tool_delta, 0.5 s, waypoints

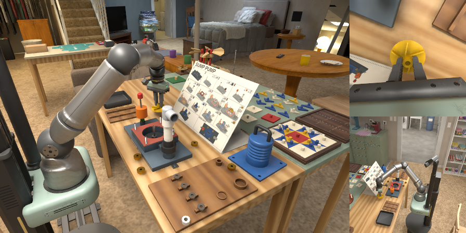R -90 478 1049, 0 100 0, -83 0 56, 21. Base. Camera 542, -1 47 88, 100 1 0

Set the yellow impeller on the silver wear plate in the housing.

R597392432500500531479
